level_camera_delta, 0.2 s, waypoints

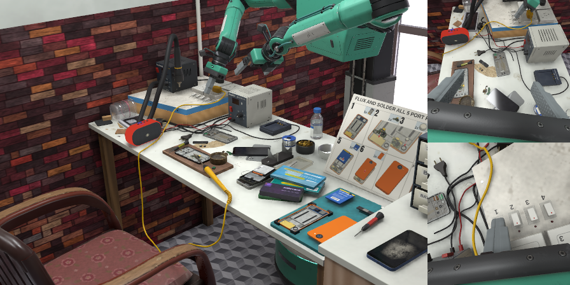R -58 746 2257, -42 87 -25, -51 0 86, 0. L 114 545 1847, -44 65 61, 87 17 46, 110. Base. Camera 872, -2 40 92, 100 4 0

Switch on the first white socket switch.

R500517500500500500500 L500500500500500500500 B500500500
